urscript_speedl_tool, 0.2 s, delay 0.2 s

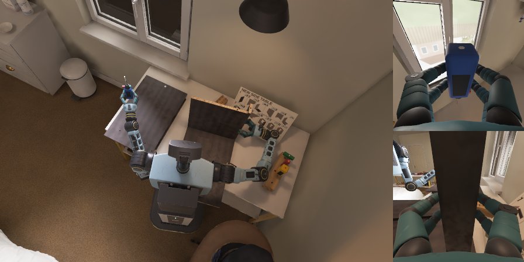R 426 1530 717, -96 -1 27, 27 0 96, 59, tips 19 -38 130, 19 38 131, -19 37 131, -19 -38 131. L -317 1442 889, -13 -26 96, -99 2 -13, 34, tips 18 27 131, 19 -23 129, -19 -24 129, -19 27 132. Base. Camera 2448, 7 91 40, 100 -8 0

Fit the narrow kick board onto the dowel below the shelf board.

speedl(in_tool([-0.022, -0.002, -0.001, 0.00, 0.00, 0.00]), a=5) # right
rq_move(154) # right
set_thumb([0.000, 0.000, 0.000]) # right
set_index([0.000, 0.000, 0.000]) # right
set_middle([0.000, 0.000, 0.000]) # right
set_ring([0.000, 0.000, 0.000]) # right
speedl(in_tool([-0.001, 0.001, -0.001, 0.00, 0.00, 0.00]), a=5) # left
rq_move(211) # left
set_thumb([0.000, 0.000, 0.000]) # left
set_index([0.000, 0.000, 0.000]) # left
set_middle([0.000, 0.000, 0.000]) # left
set_ring([0.000, 0.000, 0.000]) # left
set_base([0.000, 0.000, 0.00])
